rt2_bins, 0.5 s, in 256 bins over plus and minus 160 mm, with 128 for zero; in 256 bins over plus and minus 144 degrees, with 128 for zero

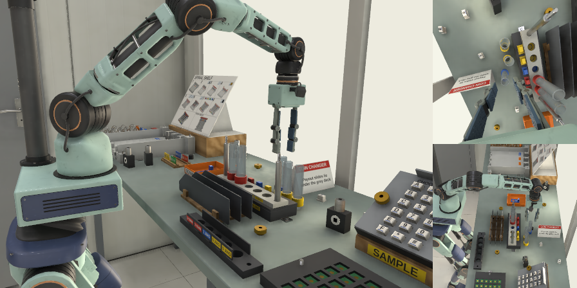R 589 -63 160, -1 0 -100, -100 -8 1, 44. Base. Camera -27 -887 383, 42 88 -21, 90 -43 0

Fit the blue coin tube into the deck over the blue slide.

0 128 128 113 128 128 128 174 128 128 128
